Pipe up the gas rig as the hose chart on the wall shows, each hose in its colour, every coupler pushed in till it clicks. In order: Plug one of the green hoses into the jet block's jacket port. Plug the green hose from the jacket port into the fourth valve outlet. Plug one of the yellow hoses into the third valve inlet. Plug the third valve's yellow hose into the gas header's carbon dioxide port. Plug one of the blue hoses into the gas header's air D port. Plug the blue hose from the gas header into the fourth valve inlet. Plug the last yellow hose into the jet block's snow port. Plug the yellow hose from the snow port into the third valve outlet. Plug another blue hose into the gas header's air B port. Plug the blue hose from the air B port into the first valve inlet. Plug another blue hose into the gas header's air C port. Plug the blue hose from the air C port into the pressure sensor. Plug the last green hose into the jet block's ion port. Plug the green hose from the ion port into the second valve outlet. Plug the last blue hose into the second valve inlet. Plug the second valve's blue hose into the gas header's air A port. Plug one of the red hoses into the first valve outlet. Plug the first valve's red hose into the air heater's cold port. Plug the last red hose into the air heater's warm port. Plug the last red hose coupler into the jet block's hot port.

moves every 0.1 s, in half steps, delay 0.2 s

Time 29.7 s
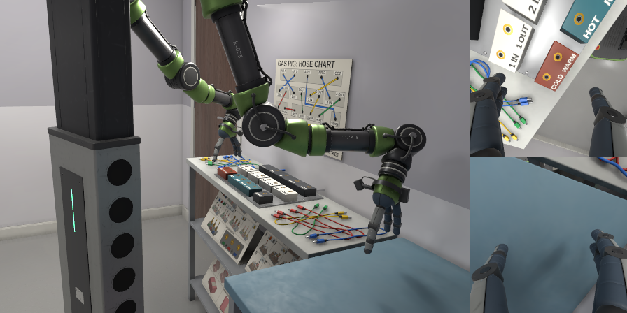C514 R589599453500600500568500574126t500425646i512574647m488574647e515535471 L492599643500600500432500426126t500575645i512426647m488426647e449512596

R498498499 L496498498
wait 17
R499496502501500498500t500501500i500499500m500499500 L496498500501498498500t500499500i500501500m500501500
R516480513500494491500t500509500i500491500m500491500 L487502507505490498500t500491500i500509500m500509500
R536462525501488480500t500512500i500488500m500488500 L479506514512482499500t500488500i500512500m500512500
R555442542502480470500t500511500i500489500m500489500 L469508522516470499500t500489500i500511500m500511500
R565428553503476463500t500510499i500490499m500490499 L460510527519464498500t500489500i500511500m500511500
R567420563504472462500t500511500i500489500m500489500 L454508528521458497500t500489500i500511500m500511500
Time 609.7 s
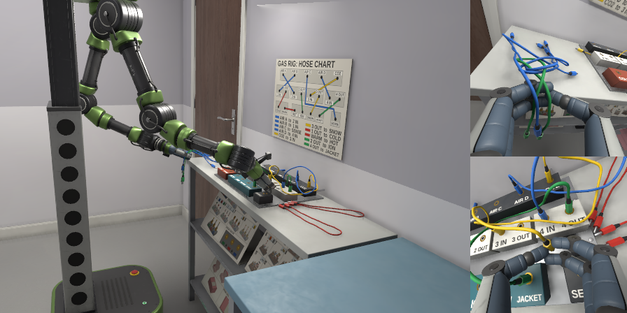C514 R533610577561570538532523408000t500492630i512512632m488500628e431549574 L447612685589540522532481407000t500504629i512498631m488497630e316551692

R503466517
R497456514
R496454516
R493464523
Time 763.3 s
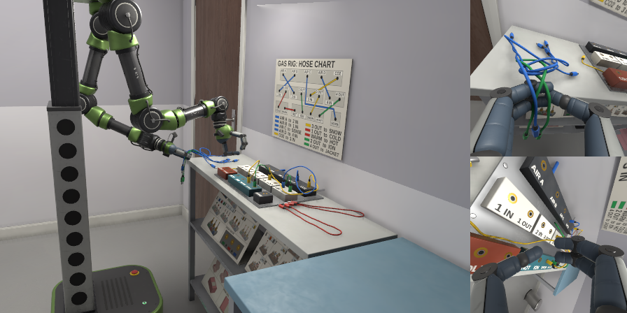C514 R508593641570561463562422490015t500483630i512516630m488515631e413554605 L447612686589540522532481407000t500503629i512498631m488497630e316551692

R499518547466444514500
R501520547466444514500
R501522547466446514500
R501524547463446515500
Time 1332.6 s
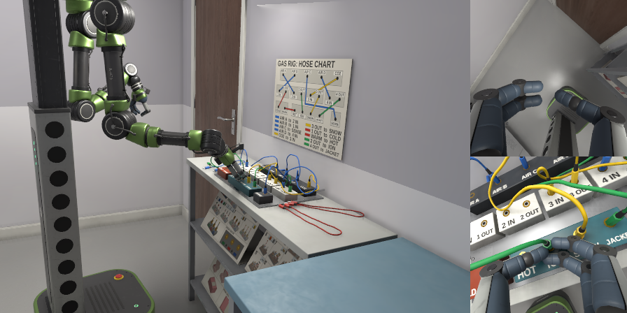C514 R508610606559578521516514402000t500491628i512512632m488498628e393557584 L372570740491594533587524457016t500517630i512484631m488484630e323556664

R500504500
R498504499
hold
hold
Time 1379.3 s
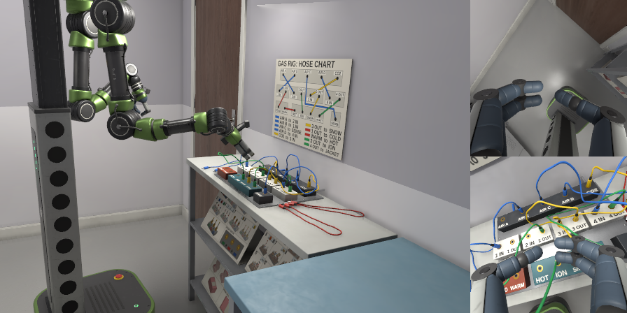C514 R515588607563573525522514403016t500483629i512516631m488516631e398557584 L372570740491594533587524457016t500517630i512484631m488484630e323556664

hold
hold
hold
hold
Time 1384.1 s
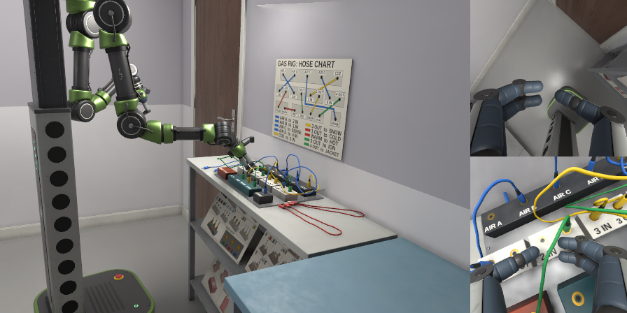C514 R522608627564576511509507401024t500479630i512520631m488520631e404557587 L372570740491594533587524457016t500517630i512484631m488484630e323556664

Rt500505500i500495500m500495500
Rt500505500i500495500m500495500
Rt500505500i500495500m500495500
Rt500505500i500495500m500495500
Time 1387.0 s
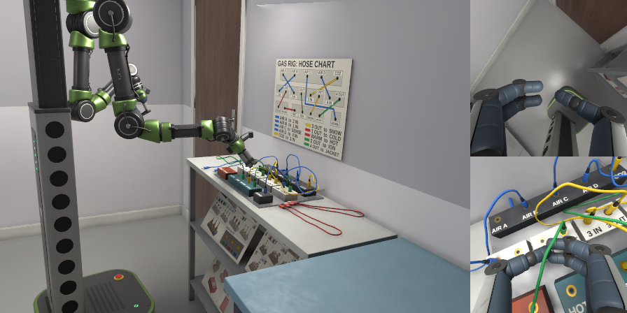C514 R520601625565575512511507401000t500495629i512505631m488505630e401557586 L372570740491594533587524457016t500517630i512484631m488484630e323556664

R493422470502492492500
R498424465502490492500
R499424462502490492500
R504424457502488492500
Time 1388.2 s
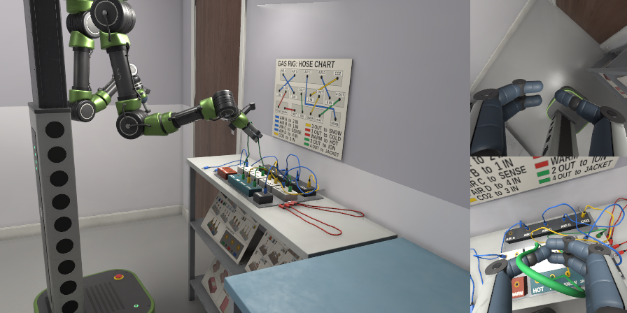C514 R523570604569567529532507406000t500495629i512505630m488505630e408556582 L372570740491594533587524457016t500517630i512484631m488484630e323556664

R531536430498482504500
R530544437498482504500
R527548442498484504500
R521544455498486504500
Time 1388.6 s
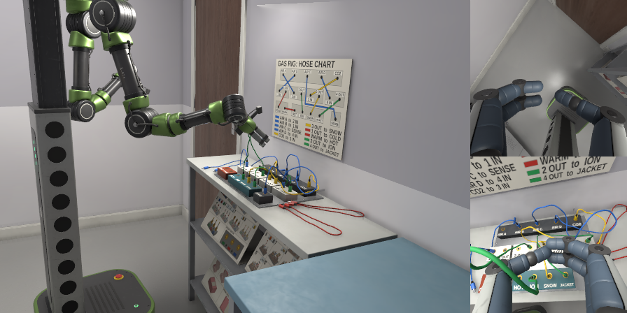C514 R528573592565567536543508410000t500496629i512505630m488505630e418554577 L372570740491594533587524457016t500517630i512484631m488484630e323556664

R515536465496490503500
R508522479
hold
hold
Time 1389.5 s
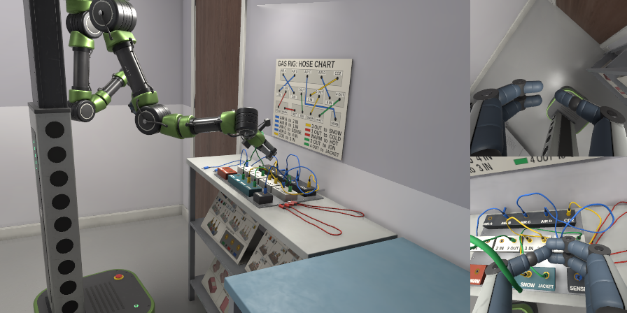C514 R533582583559569541551507414000t500496629i512505630m488505630e427550572 L372570739491594533587524457016t500517630i512484631m488484630e323556664

hold
hold
R497498501
hold
hold
R497498501
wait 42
R501500489498504504500
R505504478495508509500
R510510463491514513500
R515516454489516517500
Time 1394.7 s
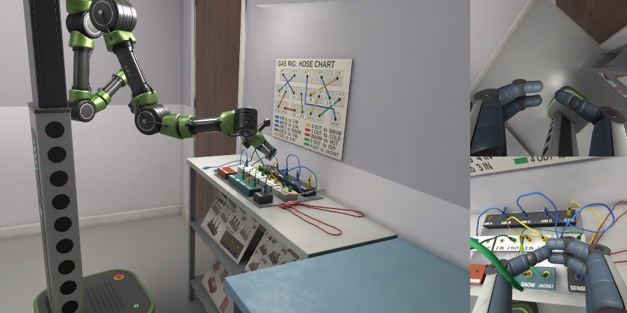C514 R533583582559570540550507414000t500496629i512505630m488505630e427550572 L372570740491594533587524457016t500517630i512484631m488484630e323556664

R517520448488518519500
R517520448490520520500
R514520455491518518500
R510516467493514514500
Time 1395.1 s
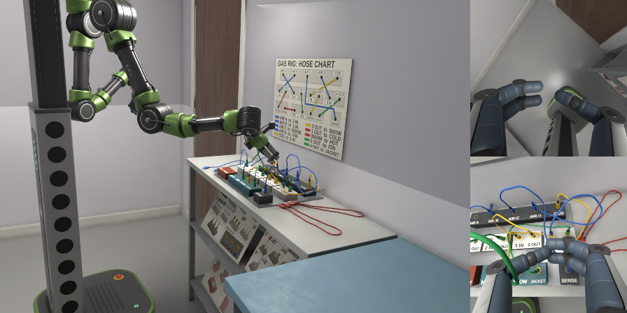C514 R536586575555577531542507409000t500496629i512505630m488505630e431547570 L372570739491594533587524457016t500517630i512484631m488484630e323556664

R506510480
hold
R500498496
hold
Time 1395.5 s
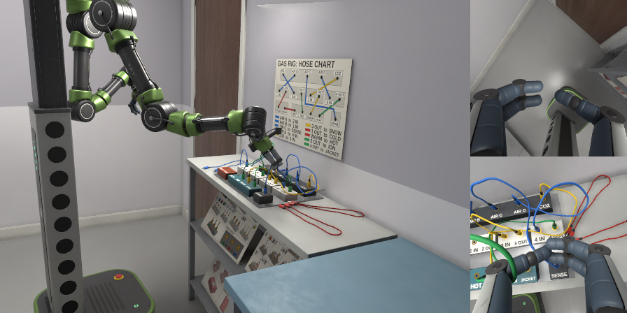C514 R537589570551582524535506406000t500496629i512505630m488505630e434546569 L372570739491594533587524457016t500517630i512484631m488484630e323556664

hold
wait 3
Rt500494505i500506505m500506505
Rt500475514i500522512m500525514
Rt500460515i500540515m500536514
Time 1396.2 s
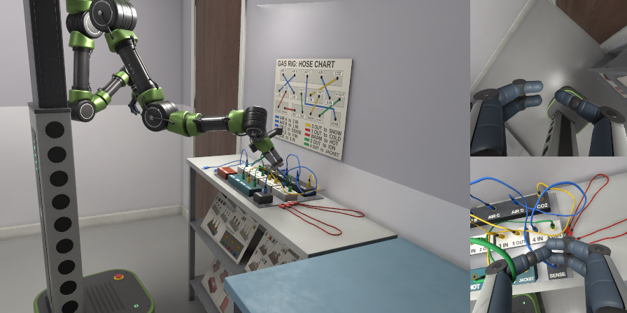C514 R538589569551583524534506406000t500495629i512506631m488505631e434546569 L372570739491594533587524457016t500517630i512484631m488484630e323556664

Rt500463511i500536511m500537511
Rt500475504i500525505
Rt500489501
hold
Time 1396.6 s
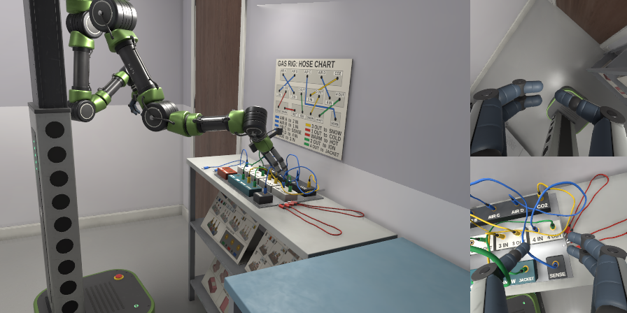C514 R538589569551583524534506406071t500455645i512544646m488544646e434546569 L372570739491594533587524457016t500517630i512484631m488484630e323556664

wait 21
R494490495
R488480487
R482468477
R476458472
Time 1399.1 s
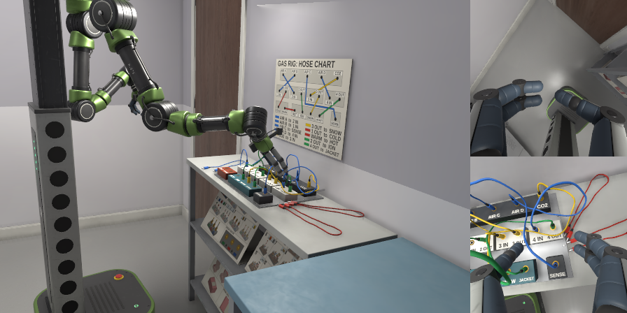C514 R538589569551583524534506406079t500451645i512548647m488548647e434546569 L372570739491594533587524457016t500517630i512484631m488484630e323556664

R473452470501500498500
R471450469502500496500
R472448472503500495500
R470448476503500495500
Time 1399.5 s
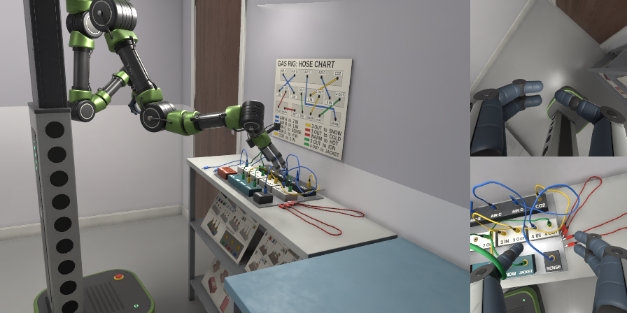C514 R534582564552582524534506406080t500451645i512548647m488548647e432547567 L372570739491594533587524457016t500517630i512484631m488484630e323556664

R470446476503500495500
R469446477503500495500t500501501
R473450477503500495500
R477456479t500504501
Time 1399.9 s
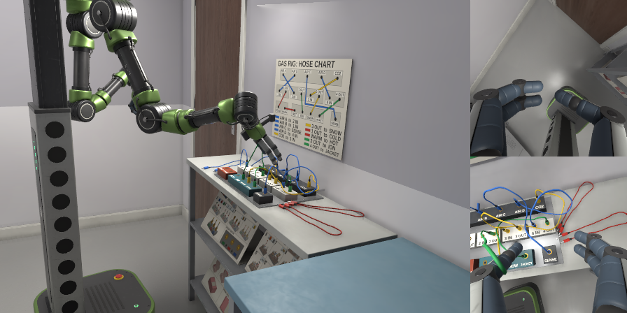C514 R530575561554581524534506406081t500449645i512548647m488548647e429548567 L372570740491594533587524457016t500517630i512484631m488484630e323556664

R485466481t500506500
Rt500508500
R493478483t500509500
Rt500510500
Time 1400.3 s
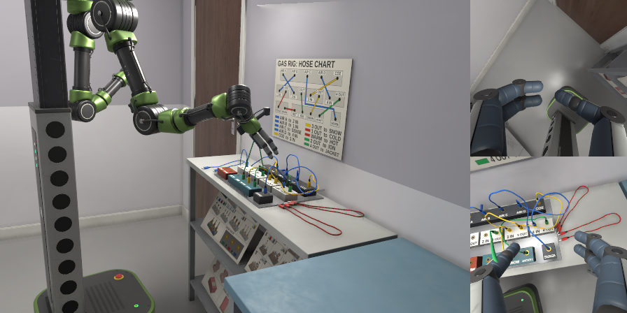C514 R527571560556579523533503406085t500445646i512548647m488548647e426549567 L372570740490594533587524457016t500517630i512484631m488484630e323556664

Rt500511500
Rt500512500
R498480486511496501500t500512500
Rt500512500
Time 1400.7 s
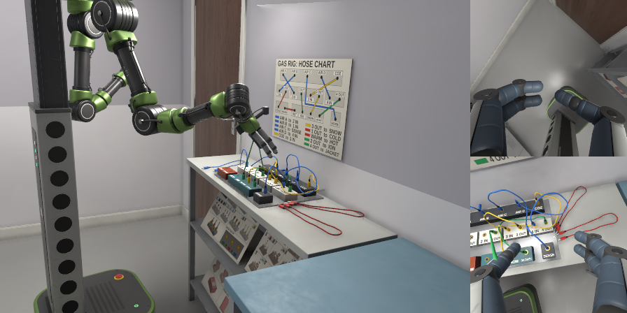C514 R526570559557579521533502406083t500447645i512548647m488548647e425550567 L372570740491594533587524457016t500517630i512484631m488484630e323556664

hold
Rt500511500
hold
Rt500511499
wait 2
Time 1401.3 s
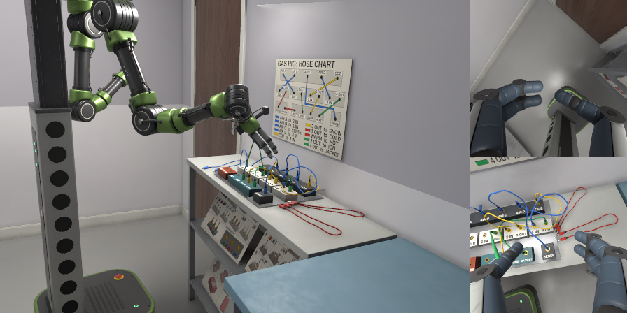C514 R527570560558579522533502406079t500452645i512548647m488548647e425550567 L372570740491594533587524457016t500517630i512484631m488484630e323556664

R502490487509498505500
R508502493508498506500
R516518499506498510500t500508500
R522530505505498512500t500507500
R528542512503498513500t500505500
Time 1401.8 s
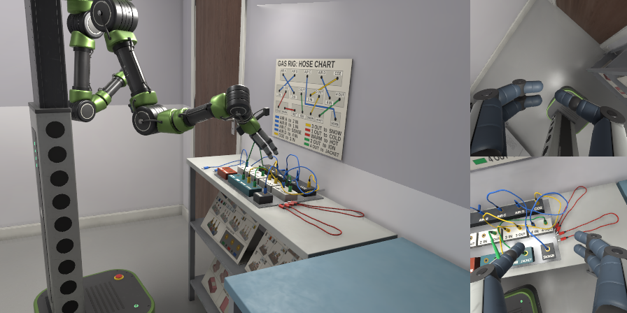C514 R527572560557579522532502405077t500454645i512548647m488548647e426549567 L372570740491594533587524457016t500517630i512484631m488484630e323556664

R530548515500500513500t500503500
R531554518498502513500t500500501
R529552517498502513500t500498500
R522546514496502512500t500495500
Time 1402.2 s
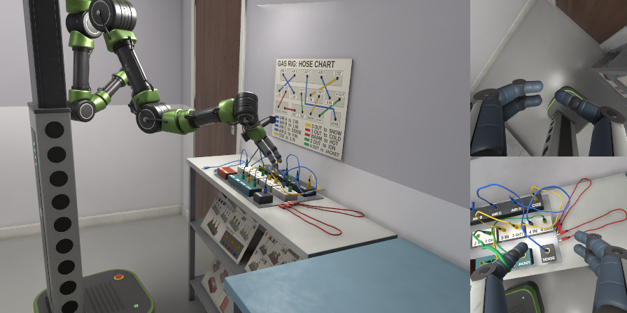C514 R532579561552583522532505405072t500458645i512548647m488548647e430547567 L372570739491594534587524457016t500517630i512484631m488484630e323556664

R518534509497502510500t500494500
R509520505497502505500t500495500
R504508502
Rt500498500
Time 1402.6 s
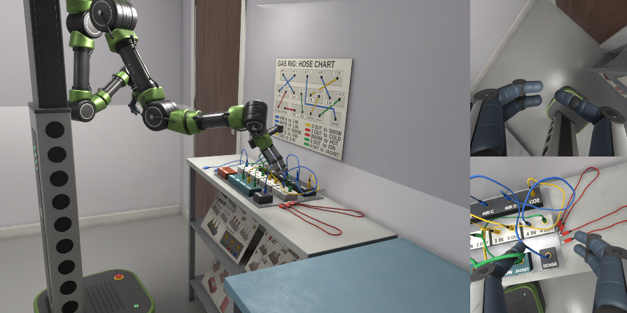C514 R536587563546586520531505405077t500453646i512548647m488548647e435545567 L372570739491594533587524457016t500517630i512484631m488484630e323556664

hold
hold
Rt500484501
R497498501
Rt500478497
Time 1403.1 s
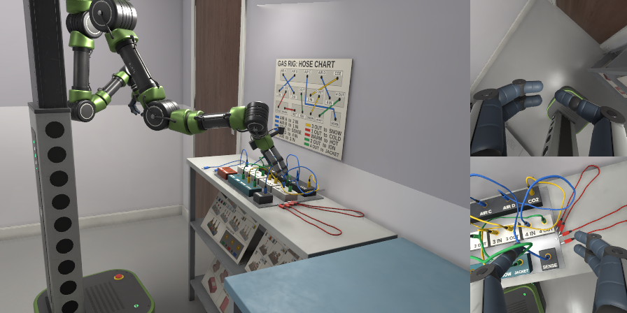C514 R536587563546587519530505405080t500451646i512548647m488548647e436545567 L372570739491594533587524457016t500517630i512484631m488484630e323556664

Rt500478494
Rt500479493
Rt500483494
Rt500486493
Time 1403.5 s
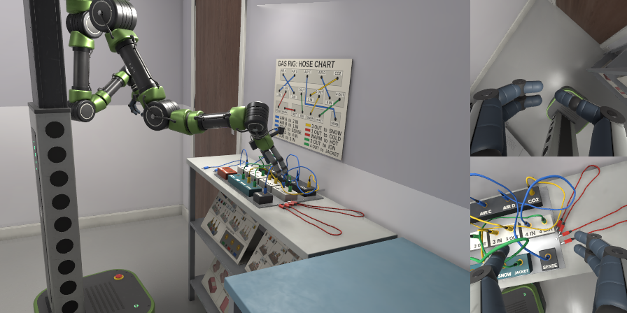C514 R536587563546587519530505405110t500421642i512548647m488548647e436545567 L372570739491594533587524457016t500517630i512484631m488484630e323556664

Rt500489494
hold
hold
hold
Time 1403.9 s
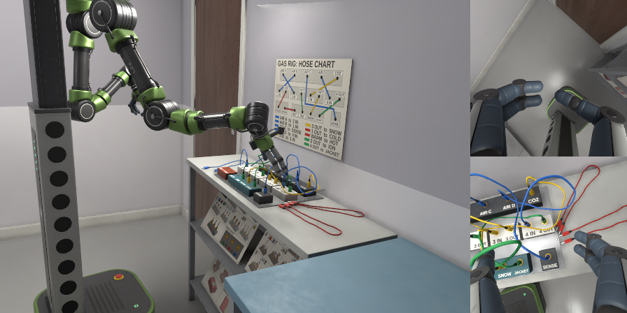C514 R536587563546587519530505405125t500405634i512548647m488548647e436545567 L372570739491594533587524457016t500517630i512484631m488484630e323556664

R491492495
R483486489499500502500
R475478483498500504500
R469474477
R467470476498500504500
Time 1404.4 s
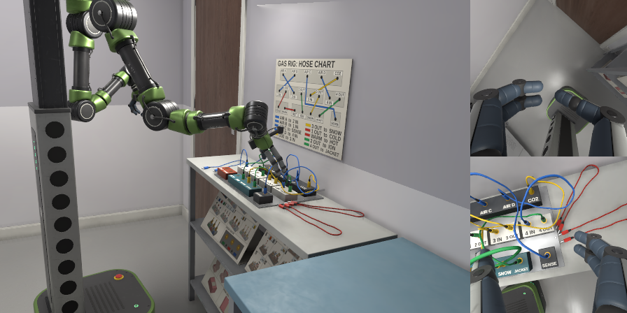C514 R535586562546587519530505405126t500405634i512548647m488548647e435545567 L372570739491594533587524457016t500517630i512484631m488484630e323556664

R465468476
R466466478
R466466478499500502500
R472470484
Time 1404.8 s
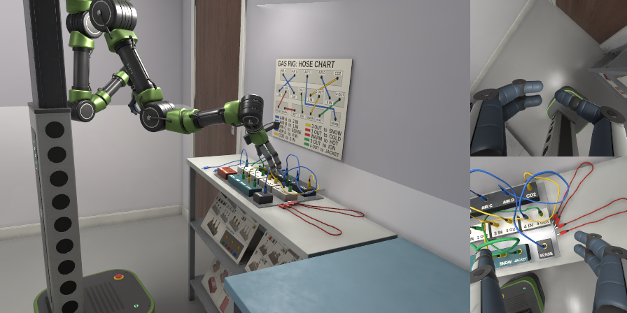C514 R530582558544588518530505405126t500405634i512548647m488548647e433546566 L372570739491594533587524457016t500517630i512484631m488484630e323556664

R478474486
R487484491
hold
hold
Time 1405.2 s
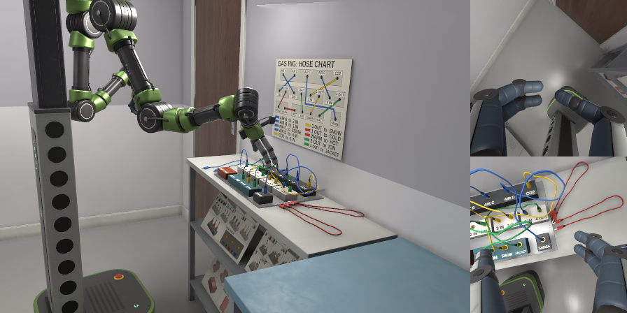C514 R526577555544588518530504405126t500405634i512548647m488548647e431547565 L372570739491594533587524457016t500517630i512484631m488484630e323556664

R497496501
hold
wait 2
Rt500511506i500517500m500517500
Rt500521511i500526500m500525500
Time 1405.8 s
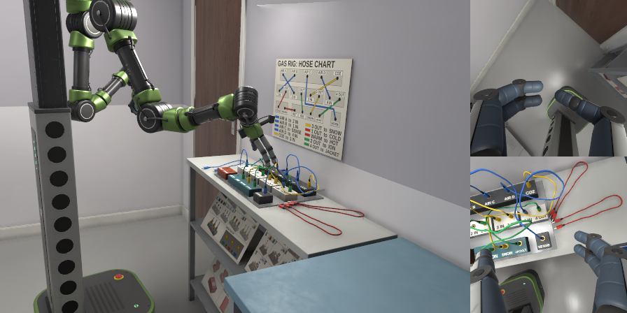C514 R526577555543588518530504405126t500405634i512548647m488548647e431547565 L372570739491594533587524457016t500517630i512484631m488484630e323556664

Rt500517510i500522500m500520501
Rt500511506m500510500
Ri500504499m500505499
Rm500503499
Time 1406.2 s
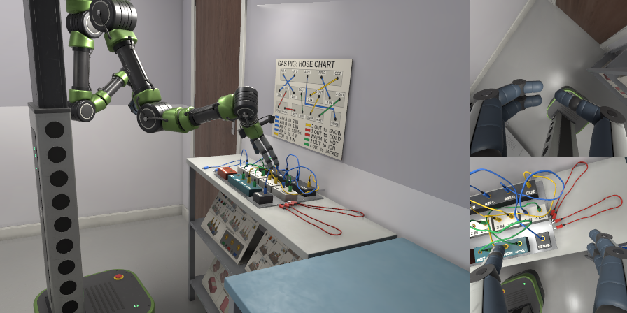C514 R526577555543588518530504405126t500423645i512573647m488571647e431547565 L372570739491594533587524457016t500517630i512484631m488484630e323556664

Ri500501500
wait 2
R493480505499508493500t500504500i500495500m500496500
R487460516495514484500t500512500i500488500m500488500
R472444546489510477500i500489500m500488500
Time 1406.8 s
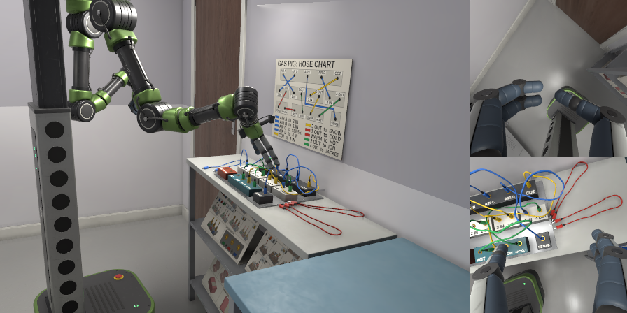C514 R526577555544588518530504405126t500425646i512574647m488574647e431547565 L372570739491594533587524457016t500517630i512484631m488484630e323556664

R456440577481498475500t500511499i500489499m500489499
R443452603474486476500t500510500i500489500m500489500
R436468616469476477500t500511500i500489500m500488500
R436484620464466477500t500512500i500488500m500488500
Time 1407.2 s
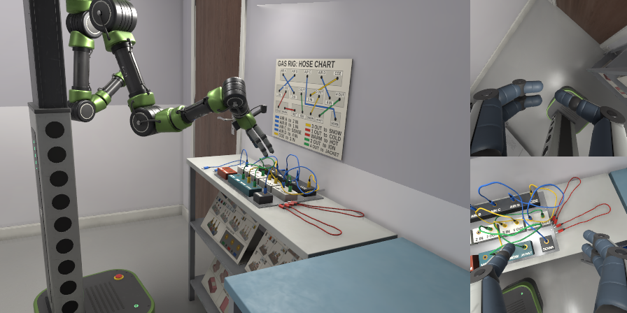C514 R522569563554583510526494404104t500438646i512560647m488559647e423551570 L372570739491594534587524457016t500517630i512484631m488484630e323556664

R437492618460458477500t500511500i500489499m500488498
R442500614457454478500t500511495i500489494m500488492
R443504608456452480500t500512490i500488489m500487487
R448506602458450481500t500513484i500487485m500488486
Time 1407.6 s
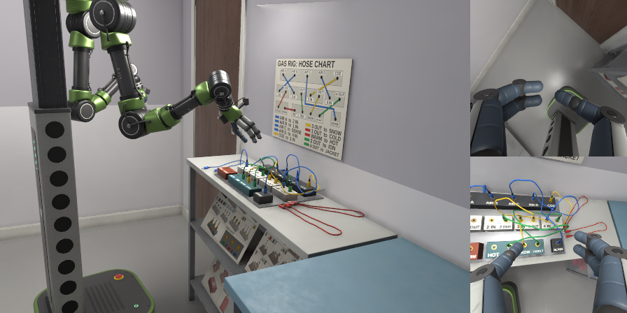C514 R512566582564577504542471414076t500452646i512546646m488545646e410555580 L372570740491594533587524457016t500517630i512484631m488484630e323556664

R450508598460448482500t500512488i500489489m500489491
R453508593460448482500t500511493i500489494m500490496
R454510591459446484500t500511498i500490498m500490499
R455512587461446484500t500511499i500487499m500488499
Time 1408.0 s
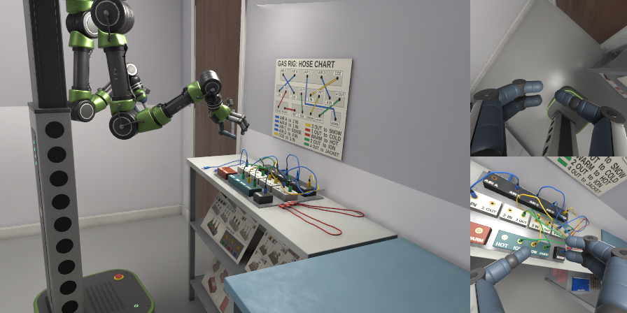C514 R504567599570571505558447438045t500468631i512530632m488529631e399557584 L372570740491594533587524457016t500517630i512484631m488484630e323556664

R456512586462444487500t500503498i500498499m500498499
R457514584462444487500t500511495i500492497m500492497
R458516582462444487500t500505500i500496500m500496500
R459518580463444488500t500503502i500496501m500496501
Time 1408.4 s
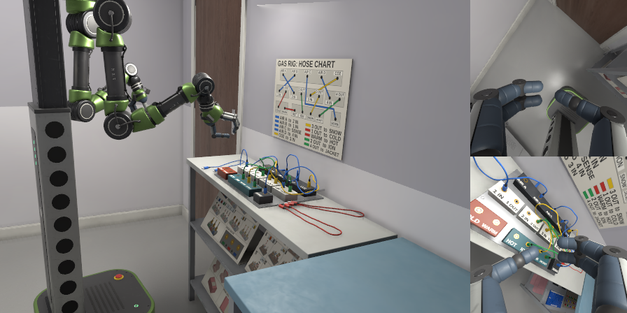C514 R497569614574566512567431472026t500477629i512521630m488520630e393557584 L372570740491594533587524457016t500517630i512484631m488484630e323556664

R460520578463444488500t500500501i500499501m500499501
R461524577463444490500t500511494i500492496m500492496
R459528576463444490500t500501500i500499500m500500501
R460532574463442493500m500501501
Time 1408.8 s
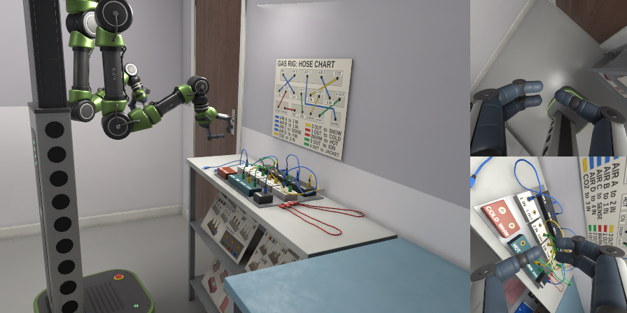C514 R491572627573565521564424509017t500482629i512517630m488516630e390557584 L372570740491594533587524457016t500517630i512484631m488484630e323556664

R462534575462442494500
R463538573460444495500
R463542573460444495500
R464548571460446495500
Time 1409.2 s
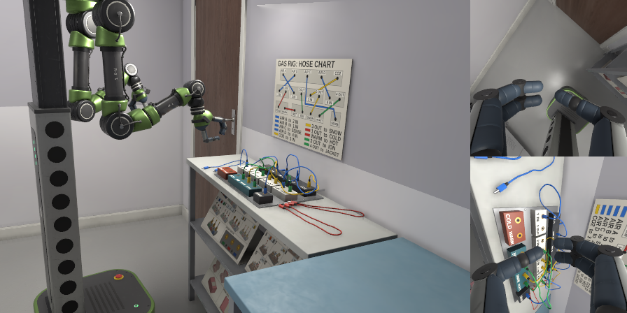C514 R485577640568567530552427545014t500484629i512515630m488515630e390557583 L372570740491594533587524457016t500517630i512484631m488484630e323556664

R462554570460446495500
R463562569461444493500
R463566569462444492500
R465574565463442488500
